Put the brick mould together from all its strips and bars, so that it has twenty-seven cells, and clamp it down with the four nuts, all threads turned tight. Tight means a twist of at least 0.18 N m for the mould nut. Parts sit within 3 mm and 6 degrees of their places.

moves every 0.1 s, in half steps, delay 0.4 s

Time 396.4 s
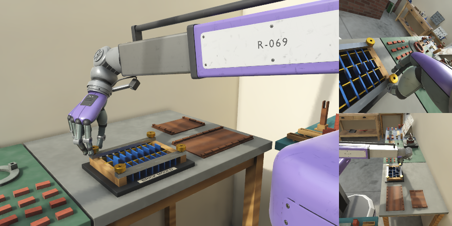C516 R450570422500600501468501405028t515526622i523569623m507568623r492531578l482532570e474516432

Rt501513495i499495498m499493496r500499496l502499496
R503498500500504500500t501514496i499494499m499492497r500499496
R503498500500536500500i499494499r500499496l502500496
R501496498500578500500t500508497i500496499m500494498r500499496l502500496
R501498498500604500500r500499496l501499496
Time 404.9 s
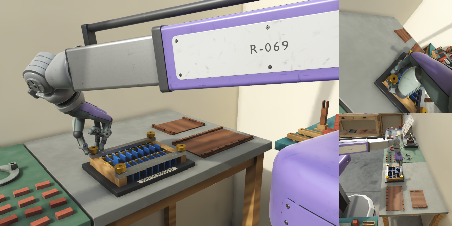C516 R450570423500600499553501585023t514528621i524566623m506566623r492529565l483531556e462516387

R503496500500392503500t501500500i500502500l500500507
R502498501500394503500l499503506
R503498502500398503500r500501503l500502507
R503498502500394503500t500500501r500501503
R502498501499390502500r500501503
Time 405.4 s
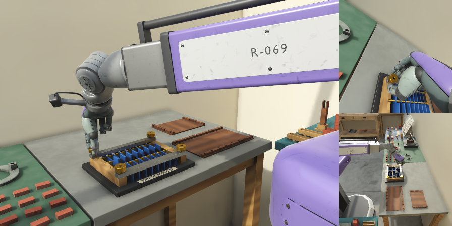C516 R450570422501600499467501594029t514525621i524568623m506569623r492529567l483530558e487515387

R499498502498388503500r499501503l500501502
R500496503498386503500l500501502
R502496501496388502500
R502496501497388500500
R500496500497386500500
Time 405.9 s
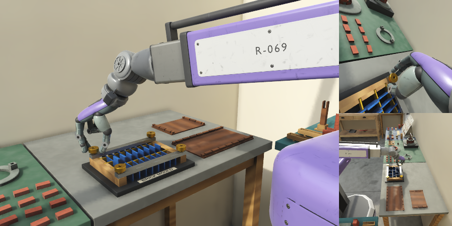C516 R451570422501600501404501529030t515525622i524570623m506570623r492531575l482532568e497515404

R502496501498388499500t500501500i500502501m500499500
R502498501498386499500t500505500i500498501m500496500
R500498500498388499500t500506500i500495500m500495500
R500496500497416498500t500506500i500492500m500495500
R501496498497458498500t500502499m500499499
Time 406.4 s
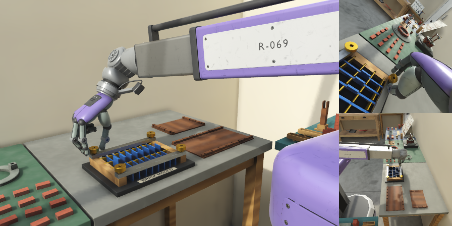C516 R450570423500600501431500428030t515525622i524570623m506570623r491532578l481533570e485516427

Rt501506498i500494499m500498499r500499498l501500499
Rt501512496i499492499m500496498r500499496l501499496
Rt502516495i499491498m500494498l502499496
R503498500500528500500t502515495m500494498r500499496l502500496
R503498500500570500500t502515495i498491498m500493498r500499496l502500496
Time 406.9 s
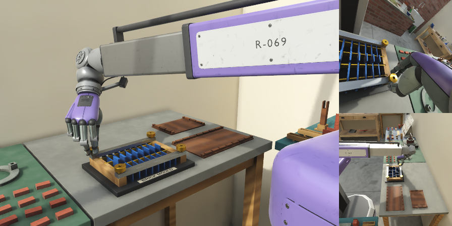C516 R450570423500600500502500400021t515530623i524566623m506565623r491532578l481533570e465516434

R503496500500600500500m500494498r500499496l501500496
R503496500500610500500r500499496l501499496
R503498500502612501500r500499496l501499496
R503498500502612501500i498490498r500499496l501500496
R503498500502612501500r500499496
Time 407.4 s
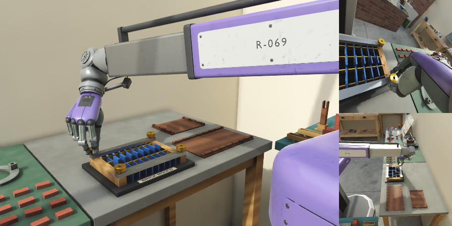C516 R450570423500600500489500401017t515531622i525564623m506564622r491531574l483532565e470517434

R503498500502612501500t503515495r500500496l500500498
R503498500502612501500t503514495i498491498r500500496
R503498500502610501500
R503498500503608500500t503513495i499492498m500496498r500500497
R503498500503604500500t502513496m500496499
